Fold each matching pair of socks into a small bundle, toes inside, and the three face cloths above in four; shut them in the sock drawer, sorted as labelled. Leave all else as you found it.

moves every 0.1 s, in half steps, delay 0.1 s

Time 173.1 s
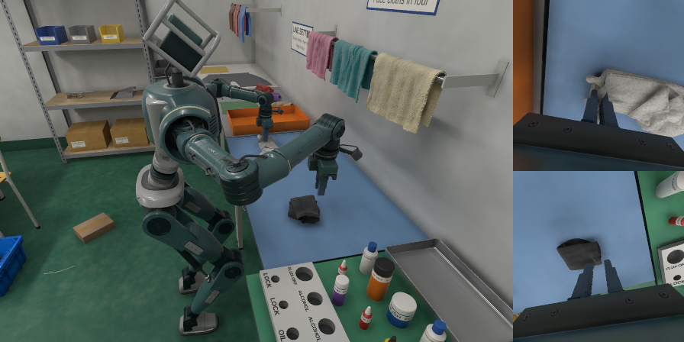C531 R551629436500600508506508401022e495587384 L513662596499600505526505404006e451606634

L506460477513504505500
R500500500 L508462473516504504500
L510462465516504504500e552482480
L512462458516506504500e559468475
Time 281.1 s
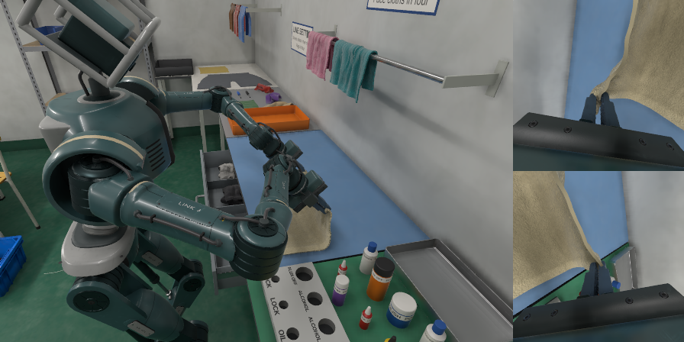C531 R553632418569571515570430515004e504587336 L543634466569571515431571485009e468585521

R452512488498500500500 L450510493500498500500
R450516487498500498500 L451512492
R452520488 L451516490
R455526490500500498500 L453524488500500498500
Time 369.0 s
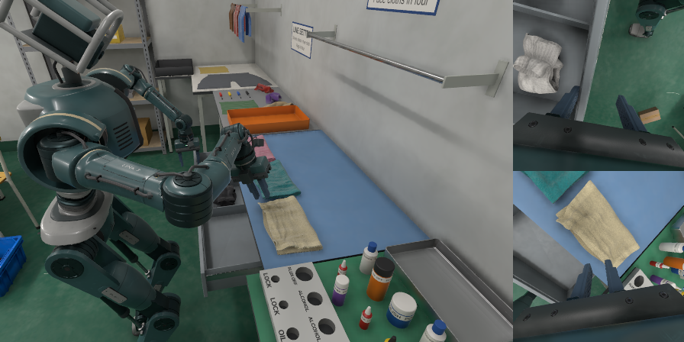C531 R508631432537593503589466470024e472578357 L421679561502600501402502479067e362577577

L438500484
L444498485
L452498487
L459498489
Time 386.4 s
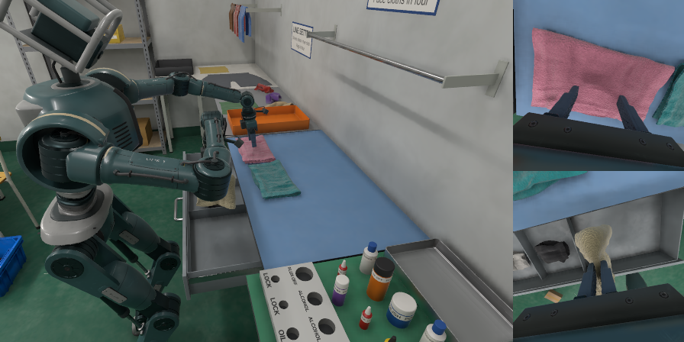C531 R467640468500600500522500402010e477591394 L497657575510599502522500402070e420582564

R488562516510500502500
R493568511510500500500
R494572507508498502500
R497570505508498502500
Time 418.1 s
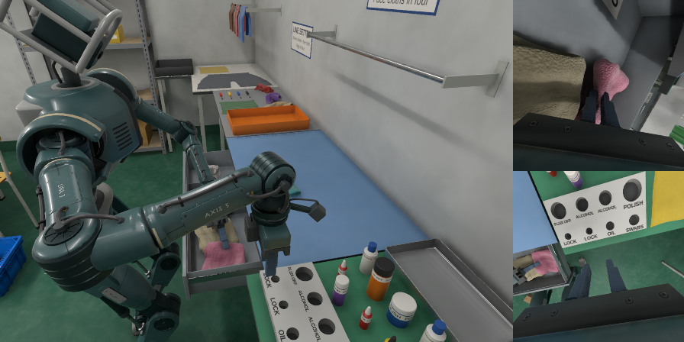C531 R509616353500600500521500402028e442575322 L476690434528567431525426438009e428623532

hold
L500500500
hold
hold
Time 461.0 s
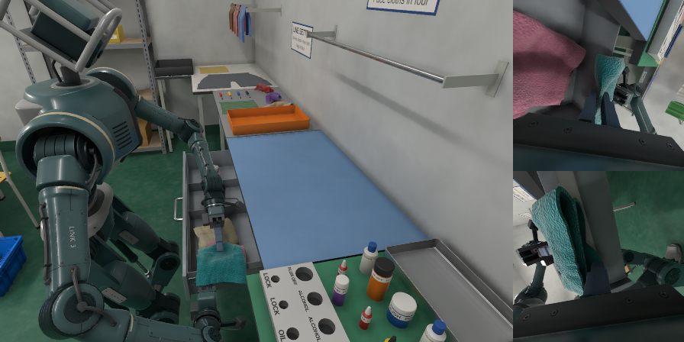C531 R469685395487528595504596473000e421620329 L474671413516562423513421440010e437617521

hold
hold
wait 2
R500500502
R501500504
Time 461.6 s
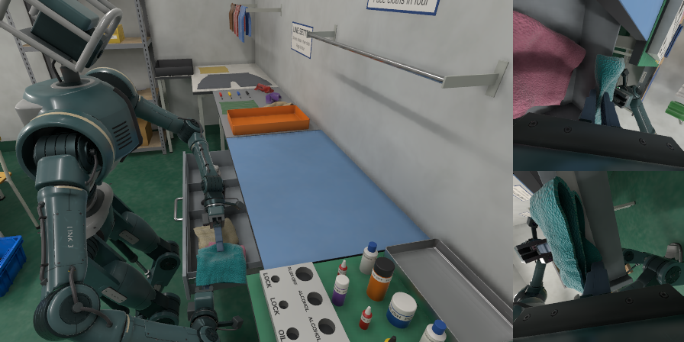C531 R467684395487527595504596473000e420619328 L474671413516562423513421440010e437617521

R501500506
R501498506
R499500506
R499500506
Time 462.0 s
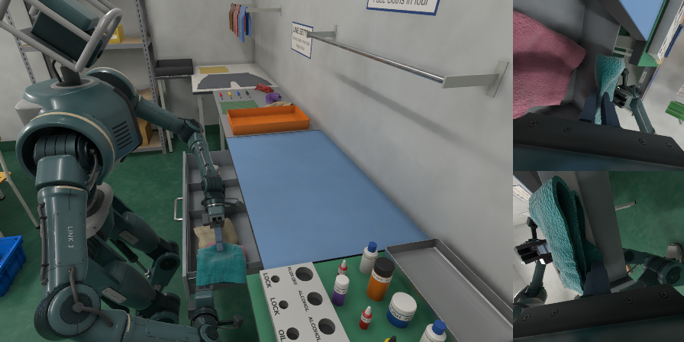C531 R467684396487527595504596473000e420619329 L474671413516562423513421440010e437617521

hold
R499500504
R501500504
R501500506
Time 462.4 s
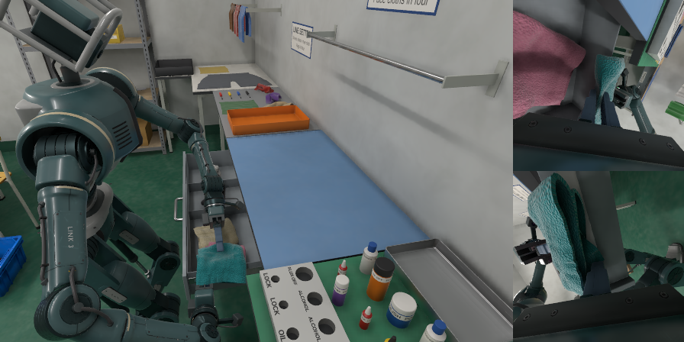C531 R467684397487527595504596473000e420619329 L474671413516562423513421440010e437617521

R501500506
R498500508
R500500500
hold
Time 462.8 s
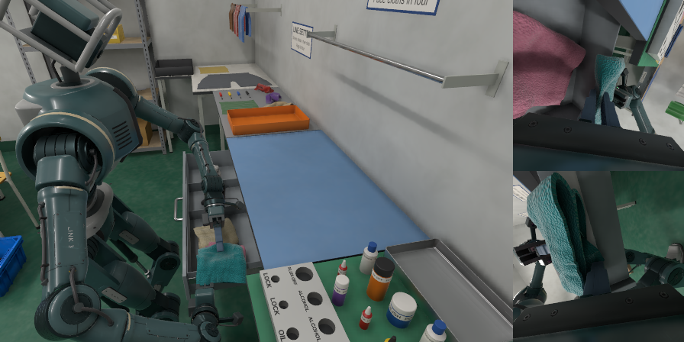C531 R467684397487528595504596473000e420619329 L474671413516562423513421440010e437617521

hold
hold
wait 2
R498500502
R494500501
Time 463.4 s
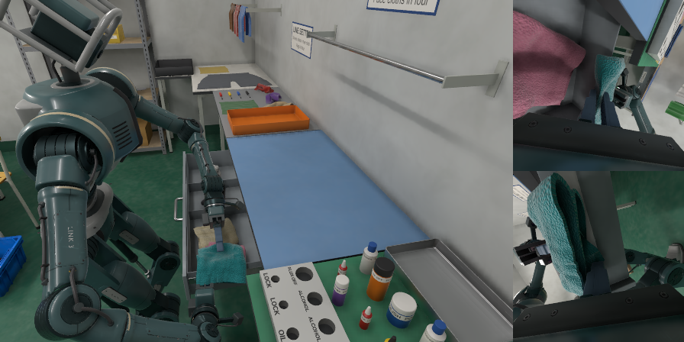C531 R467684397487527595504596473000e420619329 L474671413516562423513421440010e437617521

R490500500
R488498499
R488498499
R488498499
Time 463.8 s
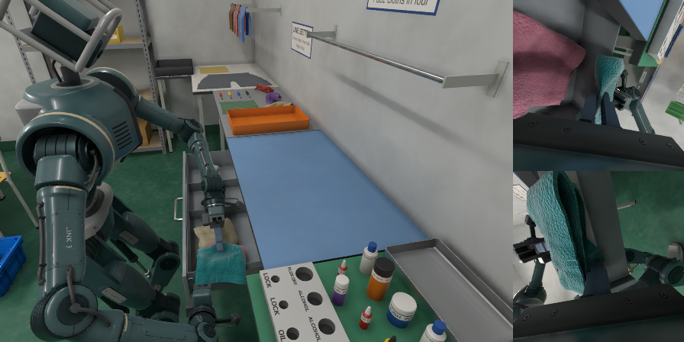C531 R465684397487527595504596473000e419619328 L474671413516562423513421440010e437617521

R488500499
R488500499
R488498499
R488498499
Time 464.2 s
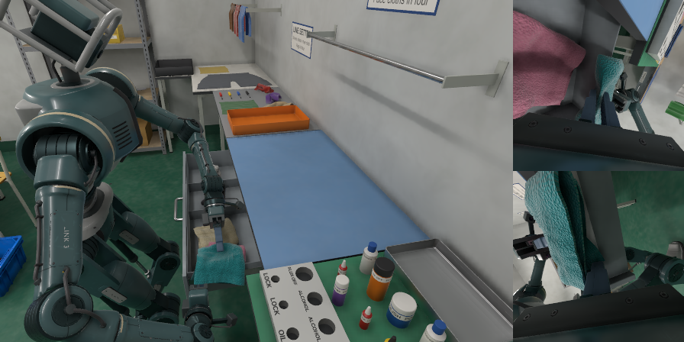C531 R463684396487527595504596473000e418618327 L474671413516562423513421440010e437617521

R488498499
R486500499
R488500499
R492500500
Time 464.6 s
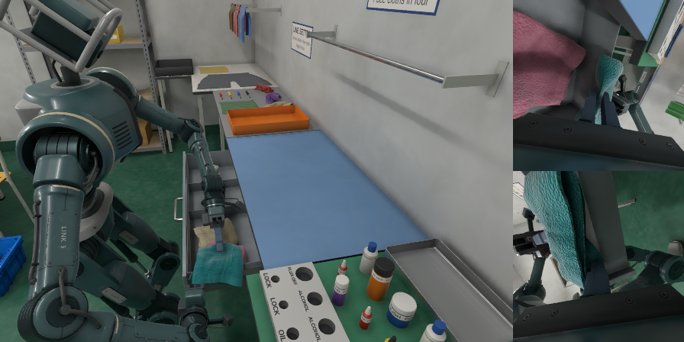C531 R460684396488527595504596473000e416617326 L474671413516562423513421440010e437617521

hold
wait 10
R501502488
R503504476
R507504461e493506503
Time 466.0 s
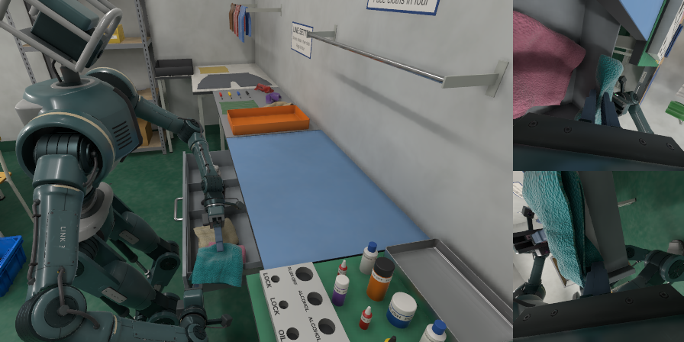C531 R460684395487527595504596473000e416616326 L474671413516562423513421440010e437617521

R511502451e493504503
R512500445
R516494446
R520488449
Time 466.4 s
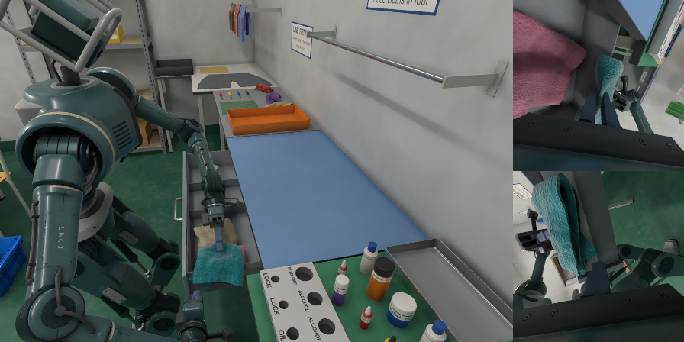C531 R462684385487527595504596473000e415617326 L474671413517562423513421440010e437617521

R519482451
R523476452
R525474454
R520476464
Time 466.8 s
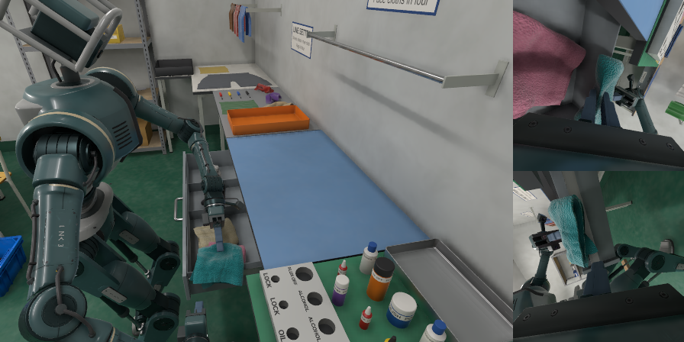C531 R466681375487528595504596473000e417615325 L474671413516562423513421440010e437617521

R514480472
R509488486
hold
hold
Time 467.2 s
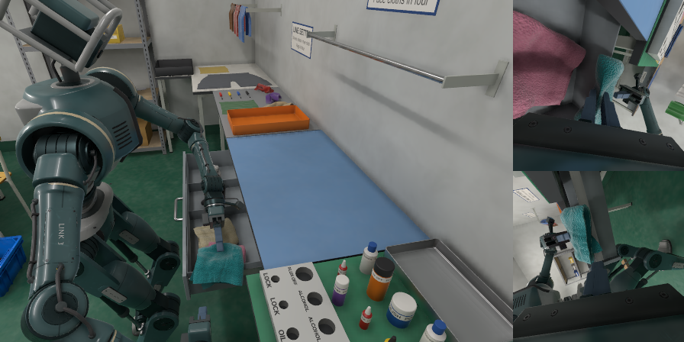C531 R469676369487528595504596473000e419613324 L474671413516562423513421440010e437617521

hold
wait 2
R498500500
R498500502
hold
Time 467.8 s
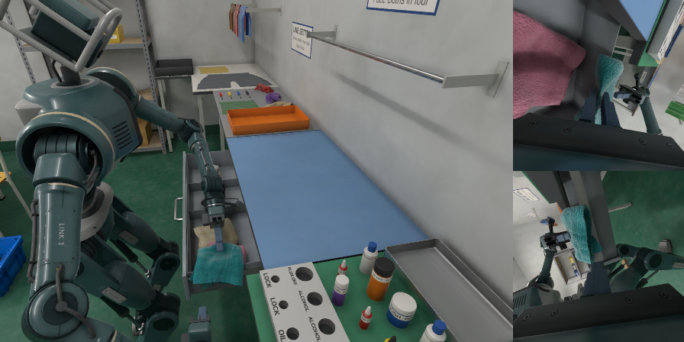C531 R469676369487528595504596473000e419613324 L474671413516562423513421440010e437617521

hold
hold
R499502504500500500536 L499500504
R500504508502500500500 L498500508
R499504514504500501500 L497500512
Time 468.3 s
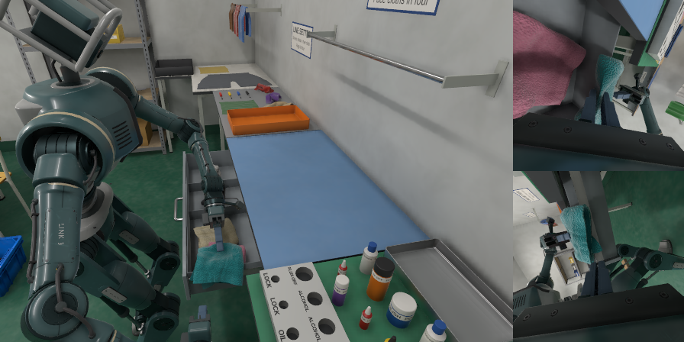C531 R469677370487527595504596473007e419613324 L474671413516562423513421440010e437617522

R500504516506500501500 L497500514
R500506518506500501500 L496500516
R500506518506500501500e495522513 L496500516
R500506516504500501500 L497500514
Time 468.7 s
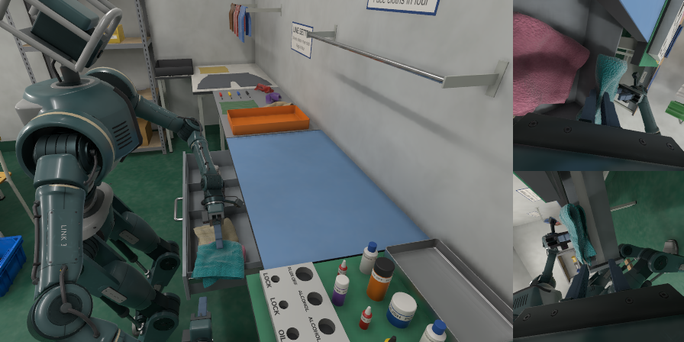C531 R469678373487524596503597477036e419616326 L474671416517562423513421440010e436617524

R499504512504502501500 L498500510
R501502506 L499500506
hold
hold
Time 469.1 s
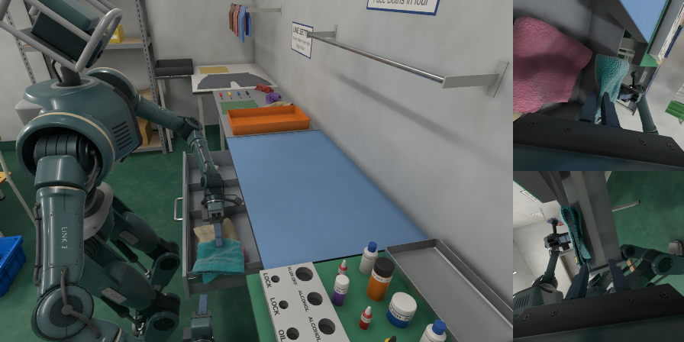C531 R469678375488521597502598479036e418619328 L473671418517562423513421440010e435617526

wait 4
R502498509
R504498519
R505498526
R504496528502498500500
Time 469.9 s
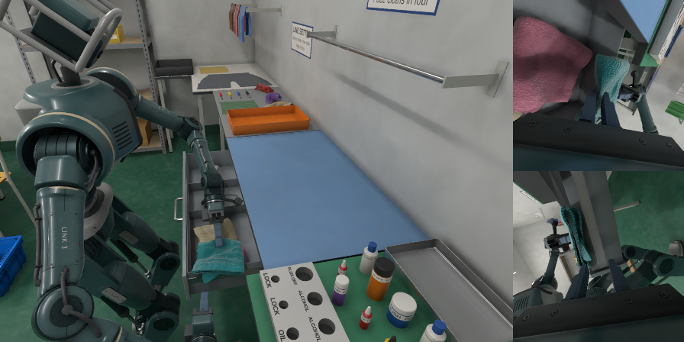C531 R470678378488521597502598479036e418619328 L473671418516562423513421440010e435617526

R506496526
R505496524
R503498515
hold
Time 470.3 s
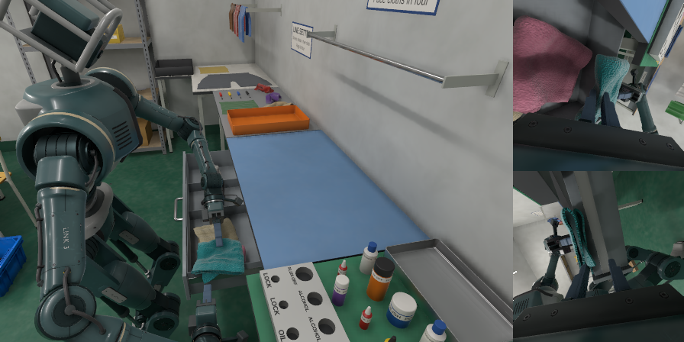C531 R470677383487520597503598480036e419620329 L473671418516562423513421440010e435617526

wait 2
R498498502500500498497
R493496505
R492494506498502500500
R492496506498502500497
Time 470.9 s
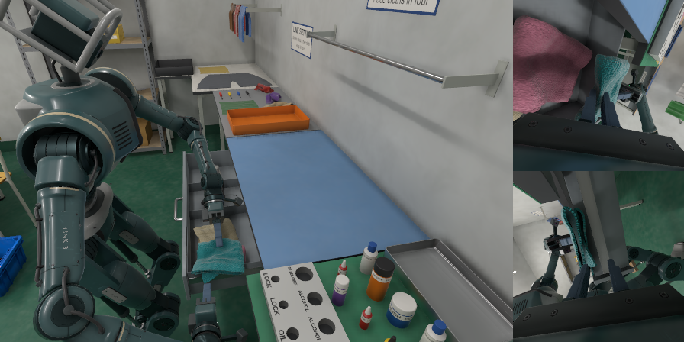C531 R470677384487520597503598480033e418619328 L473671418516562423513421440010e435617526

hold
R498500502500500500497
hold
R500498500500500500497
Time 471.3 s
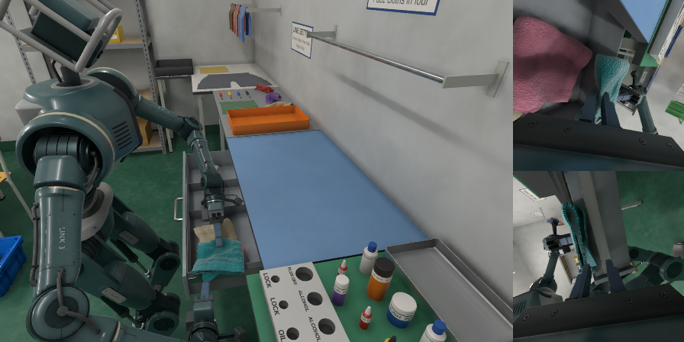C531 R469677384488521597503598479027e417618327 L473671418516562423513421440010e435617526

hold
R500500500500500500497
hold
hold
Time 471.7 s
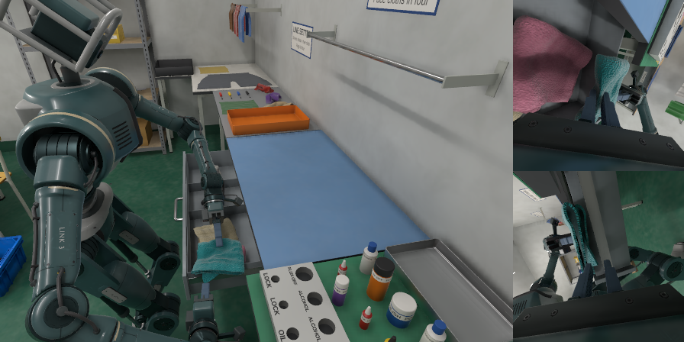C531 R469676384488521597503598479021e417618327 L473671418516562423513421440010e435617526

R499500506
R495500511
R495500515502500500500
R494500517502500500497
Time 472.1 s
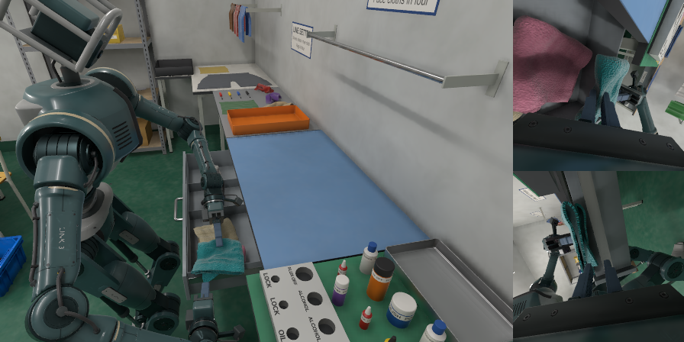C531 R469676386488521597503598479021e416618327 L473671418516562423513421440010e435617526

R493500521
R491500521
R494500517
R495500513
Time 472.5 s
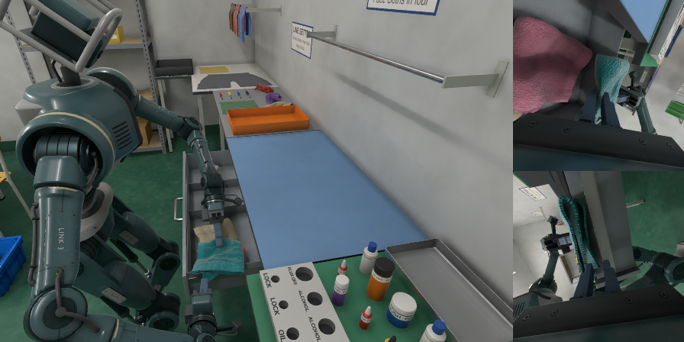C531 R467676390488520597503598480018e415619327 L473671418516562423513421440010e435617526

hold
hold
hold
R499500504500498502500
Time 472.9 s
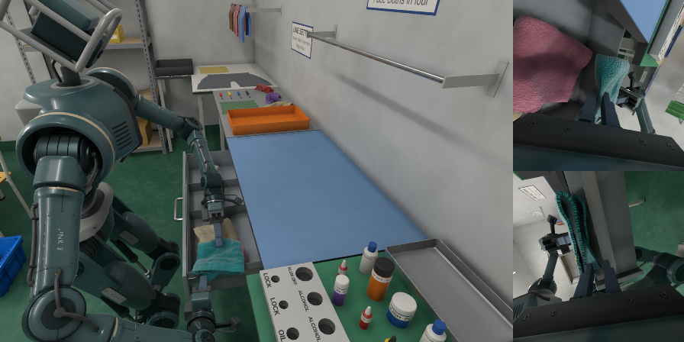C531 R467676391488520597503598480018e415619327 L473671418516562423513421440010e435617526

R500500508
R500500510
R500500508
hold
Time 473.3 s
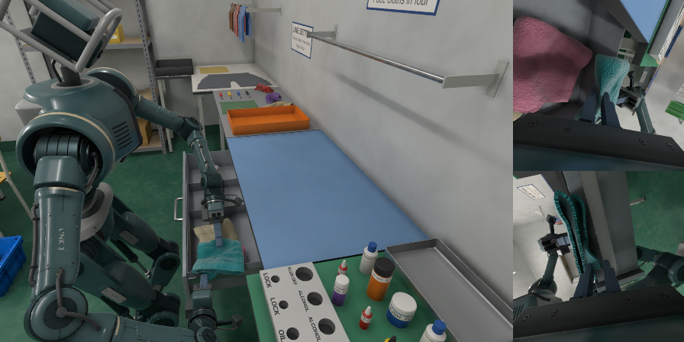C531 R467676393487521597502598480018e415620328 L473671418516562423513421440010e435617526

hold
hold
R500500500500500500497
hold
R500500500500500500497
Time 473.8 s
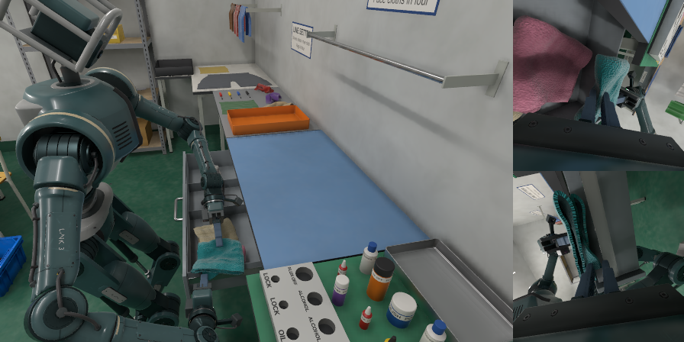C531 R467676393487521597502598480015e415620328 L473671418516562423513421440010e435617526

hold
R500500500500500500497
hold
R500500500500500500497
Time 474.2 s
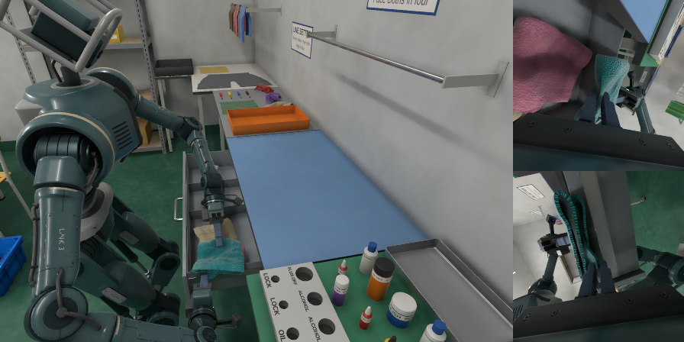C531 R467676393487521597502598480008e415620328 L473671418516562423513421440010e435617526

hold
hold
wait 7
R496500499500502500500
R494498499 L500498498
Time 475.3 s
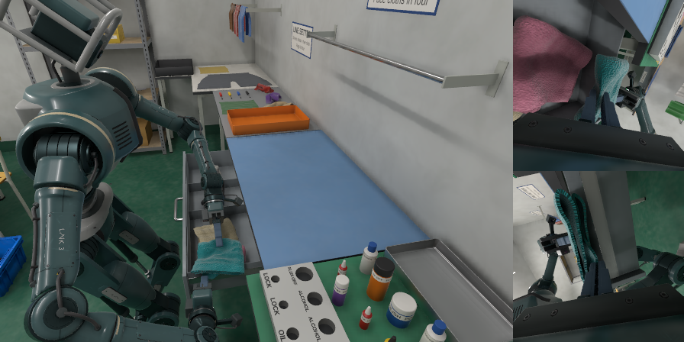C531 R467676393487521597502598480003e415620328 L473671418516562423513421440010e435617526

R490498498500502500500
R488498499500504500500 L501500496
R485500501500504500500 L501500496
R486498499500504500500 L501500494
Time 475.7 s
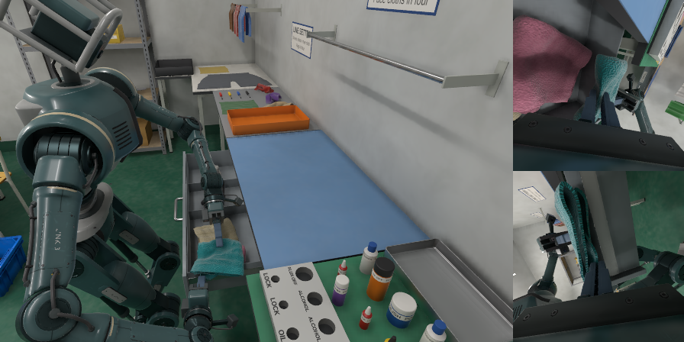C531 R464676393489521597502598479003e413618326 L473671417516562423513421440010e435617526

R486500499498504500500 L501500494
R486500499498504500500e477498495 L501500494
R485500501500504500500e473504500 L502500492
R485500501502504500500e475504501 L504500493
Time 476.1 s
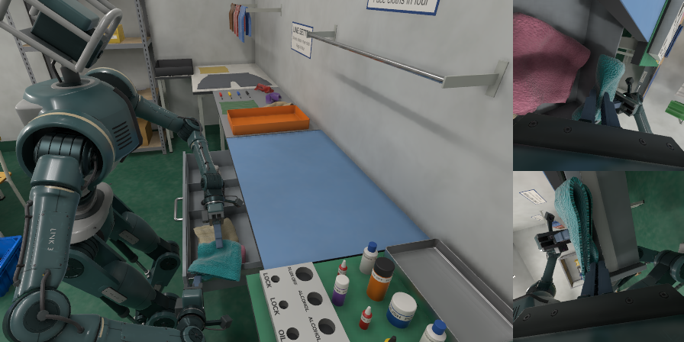C531 R461676393492522597502598479003e410617325 L474671416516562423513421440010e436617525

R488500499500504500500e480502500 L502500492
R492500500e484502500
R496500499500502500500
hold
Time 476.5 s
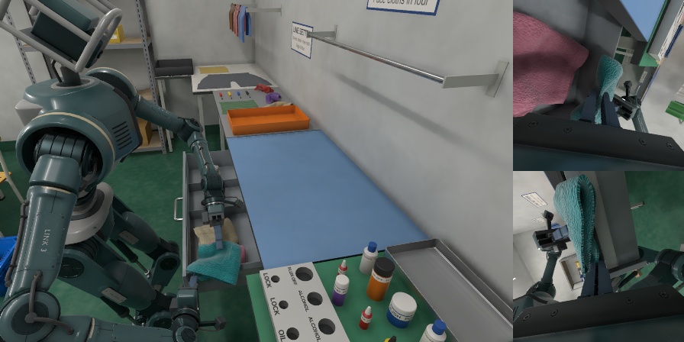C531 R459676393494521597501598479003e405618325 L474671415516562423513421440010e436617523

R500500500 L500500498
hold
hold
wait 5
R500500500500500500516
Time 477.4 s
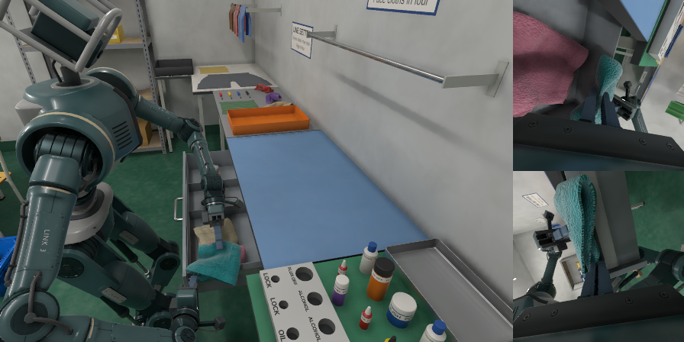C531 R459676393495521598501598479003e405618325 L474671414516562423513421440010e436617523

hold
hold
hold
hold
